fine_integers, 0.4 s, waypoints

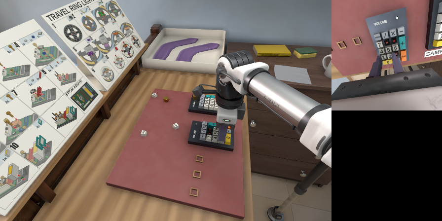R 576 51 936, -1 1 -100, 2 -100 -1, 27. Camera 606 467 1387, 25 -70 -67, -96 -29 -6
57582,5112,93604,-31360,-361,136,2712

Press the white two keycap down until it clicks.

57534,5883,92084,-31366,-343,139,2712
